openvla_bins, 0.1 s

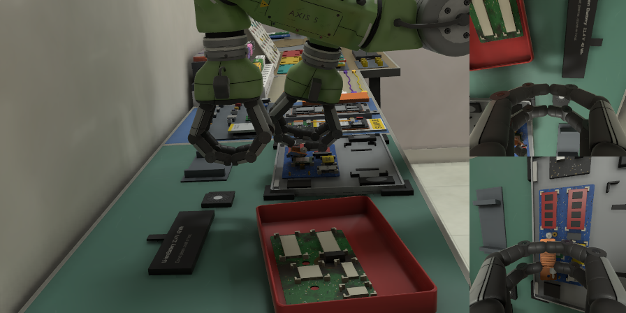R 109 -20 1004, -17 87 46, 98 20 -2, 0, tips 19 -8 126, 18 4 126, -18 16 130, -18 -16 130. L 1 9 832, 8 96 28, -99 4 14, 0, tips 18 9 130, 18 -4 130, -18 -6 130, -18 6 130. Base. Camera 324, -8 -95 -29

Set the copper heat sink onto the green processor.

128 128 128 128 128 128 0 128 125 130 128 132 131 128 132 131 128 124 132 128 128 128 128 128 128 1 128 128 128 128 128 128 128 128 128 128 128 128 128 128 128
